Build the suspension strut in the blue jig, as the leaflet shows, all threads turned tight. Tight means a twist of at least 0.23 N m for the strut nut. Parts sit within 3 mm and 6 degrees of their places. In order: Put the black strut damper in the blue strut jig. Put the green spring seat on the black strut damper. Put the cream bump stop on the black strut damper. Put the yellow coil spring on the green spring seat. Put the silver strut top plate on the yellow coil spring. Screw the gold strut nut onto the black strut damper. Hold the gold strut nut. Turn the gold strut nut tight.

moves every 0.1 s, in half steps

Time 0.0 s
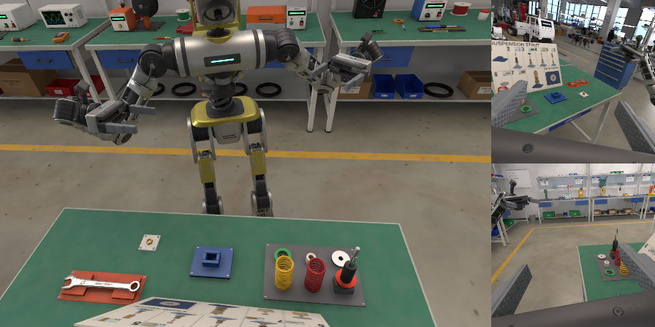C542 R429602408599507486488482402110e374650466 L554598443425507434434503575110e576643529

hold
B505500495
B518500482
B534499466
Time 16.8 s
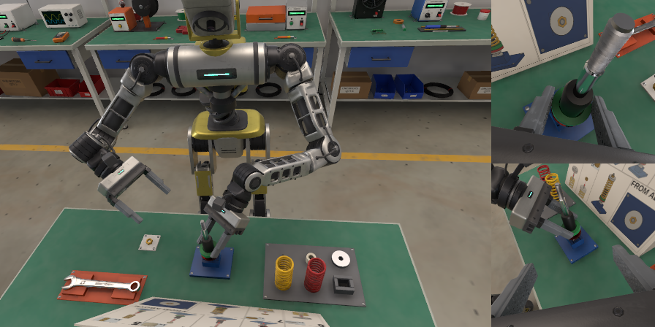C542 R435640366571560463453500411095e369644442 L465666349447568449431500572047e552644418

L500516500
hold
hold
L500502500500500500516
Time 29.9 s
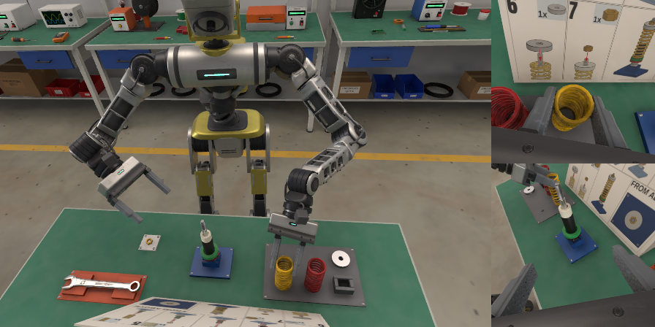C542 R435640366571560463453500411095e369644442 L513664332474567430406500535042e572638426

L500472500500500500490
L500444500
L494424501497502499500
L485418506498504501500
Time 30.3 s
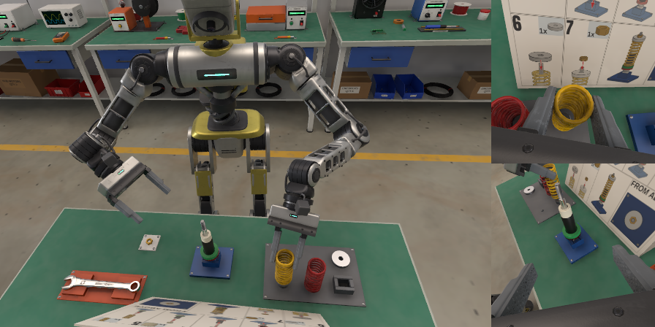C542 R435640366571560463453500411095e369644442 L513654332474567430407500536042e573635424

L473412509500510500500
L460408514500516500500
L448410516500518500500
L442414519500520500500
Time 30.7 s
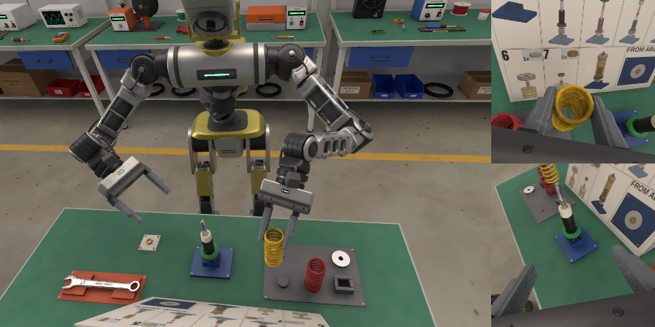C542 R435640366571560463453500411095e369644442 L505635335467567433410500545042e571628416

L433422524500522500500
L424432527500522500500
L416444529500520500500
L410454531500520500500
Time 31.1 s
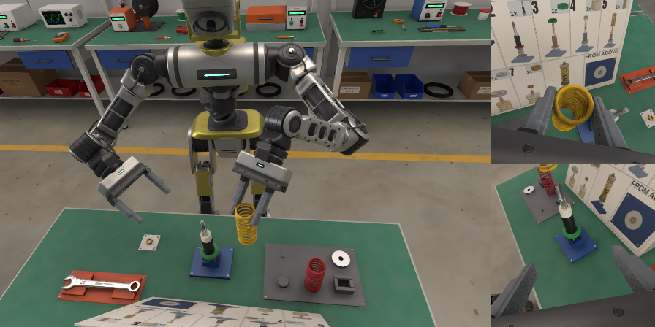C542 R435640366571560463453500411095e369644442 L489620341457567439419501558042e563622407

L407462533500520500500
L407468533500520500500
L417482528498518501500
L435500523498514501500
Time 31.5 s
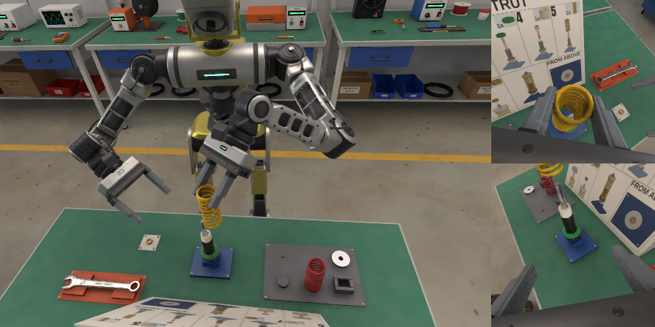C542 R435640366571560463453500412095e369644442 L469613347449567446428501569042e552619400

L464532512501508502500
L488558504
L500564500
L503550501
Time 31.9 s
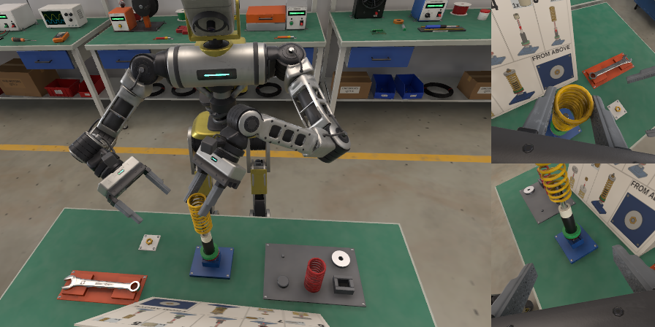C542 R435640366571560463453500411095e369644442 L465623349447567448430500572042e551624402

L501528502
L500510500
hold
hold
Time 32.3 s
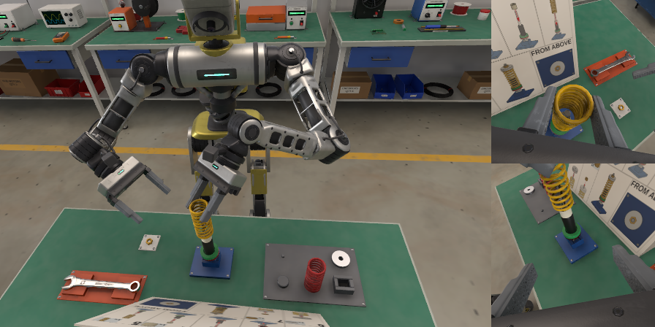C542 R435640366571560463453500411095e369644442 L465627349447567448430500572042e551626403

L500508500
L500516500
L502524499
L502530499
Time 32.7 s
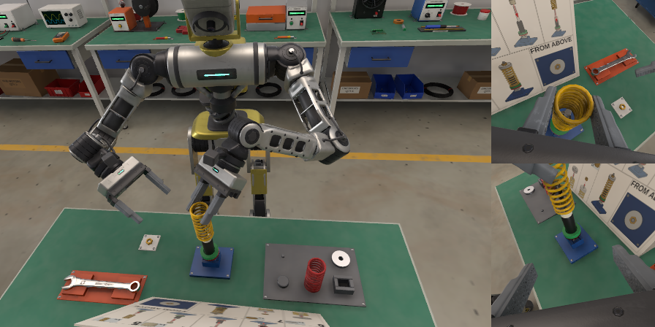C542 R435640366571560463453500411095e369644442 L465630349447567448430500572042e552628404

L500544500
L501556502
L500558500
L500552500
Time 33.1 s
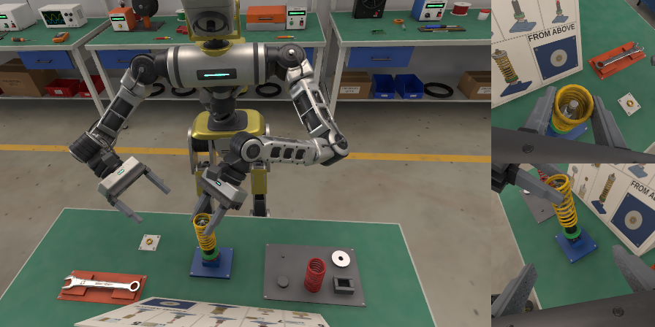C542 R435640366571560463453500411095e369644442 L465641349446567448430500572042e553633408

L500540500
L501528502
hold
L500504500
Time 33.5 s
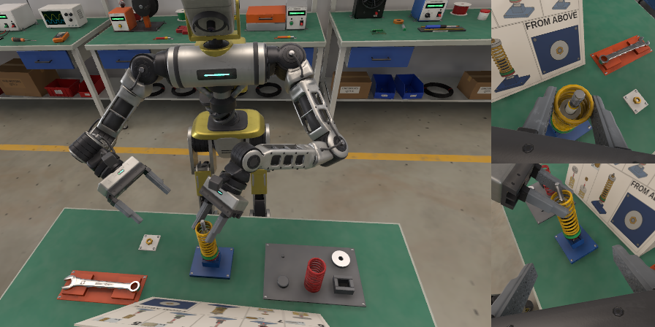C542 R435640366571560463453500411095e369644442 L465648349446567448430500572042e553636410

L500502500
hold
L500502500499500498516
hold
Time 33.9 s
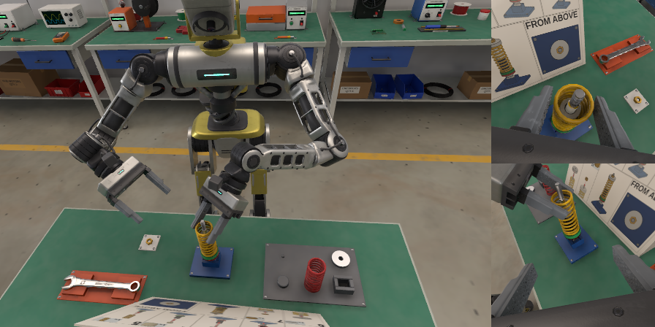C542 R435640366571560463453500411095e369644442 L465648349447567448430501572058e553635410

hold
L500500500
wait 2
L521490518
L545482538
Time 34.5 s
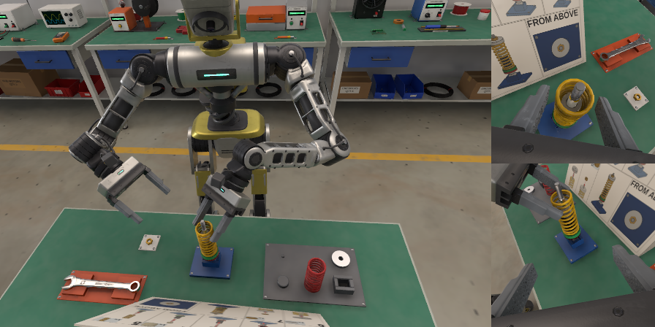C542 R435640366571560463453500411095e369644442 L468647351447567448430501572058e555635411

L568490548501494502500
L583506547501488502500
L591520545502486499500
L596526540502484499500
